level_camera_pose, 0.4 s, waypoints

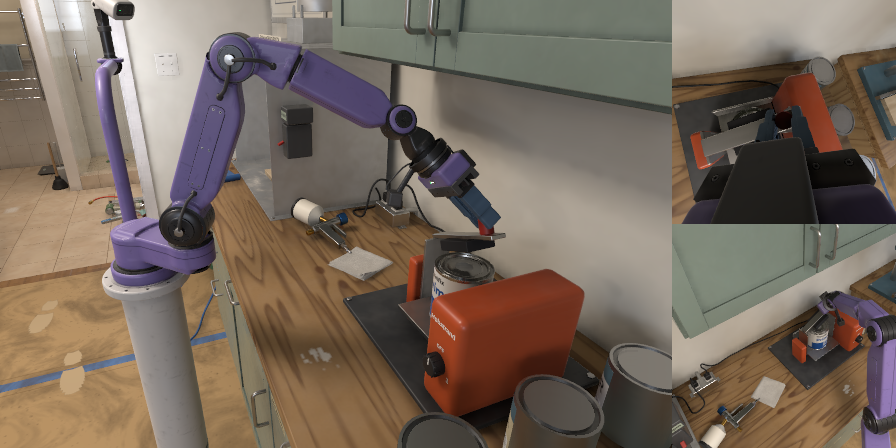R 248 309 686, 69 71 -16, 18 -39 -90, 23. Camera 1447, 0 42 91, 100 0 0
R562577422569571484518461410023

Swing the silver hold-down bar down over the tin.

R564587417561579502520487403000
